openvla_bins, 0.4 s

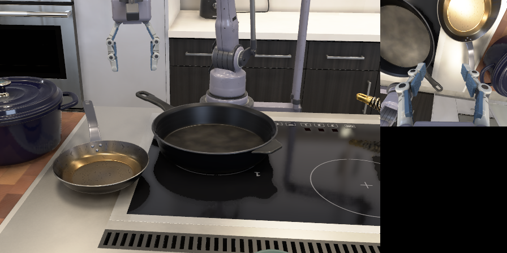R -121 -137 956, -1 90 44, -99 4 -11, 70. Camera 479, 0 -91 -41

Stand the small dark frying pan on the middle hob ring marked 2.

65 143 156 132 109 121 170
